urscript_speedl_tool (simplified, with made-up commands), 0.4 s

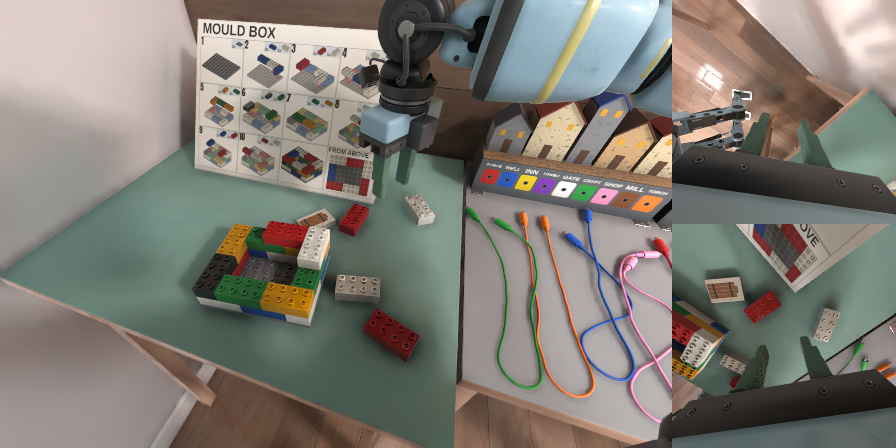R 87 266 367, 0 100 -1, 75 0 66, 45. L -439 220 71, 0 100 0, -15 0 99, 41. Base. Head -11 44. Camera 370, 0 70 72, 100 0 0

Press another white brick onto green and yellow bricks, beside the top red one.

right: speedl(in_tool([-0.052, 0.160, 0.083, -0.01, 0.01, 0.80]), a=5)
right: rq_move(151)
left: speedl(in_tool([0.000, 0.000, 0.000, 0.00, 0.00, 0.00]), a=5)
left: rq_move(160)
set_base([0.000, 0.000, 0.000])
set_head([0.00, 0.00])
